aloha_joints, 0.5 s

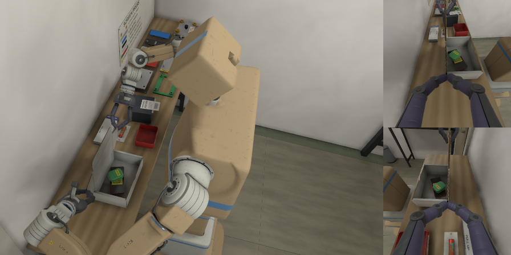R joints 51 49 -64 93 -57 16 126, 379 -158 164, 0 77 -64, 100 -1 0, 0, tips 0 -5 145, 0 6 146. L joints 42 45 -45 89 -71 12 118, 381 169 163, 0 -77 -64, -100 0 0, 0, tips 0 7 146, 0 -6 147. Torso joints 643. Base. Camera 18 675 1242, 4 -65 -76, -97 -21 13
[0.738, 0.783, -0.789, 1.558, -1.234, 0.204, 2.065, 0.00, 0.000, 0.007, 0.146, 0.000, -0.006, 0.147, 0.897, 0.857, -1.113, 1.630, -0.993, 0.286, 2.195, 0.00, 0.000, -0.005, 0.145, 0.000, 0.006, 0.146, 0.643, 0.000, 0.000, 0.000]

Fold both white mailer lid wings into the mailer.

[0.632, 0.812, -0.751, 1.759, -1.187, 0.131, 2.169, 0.00, 0.000, 0.002, 0.143, 0.000, 0.000, 0.143, 0.809, 0.894, -1.086, 1.821, -0.937, 0.179, 2.284, 0.00, 0.000, 0.000, 0.143, 0.000, -0.001, 0.143, 0.643, 0.000, 0.000, 0.000]
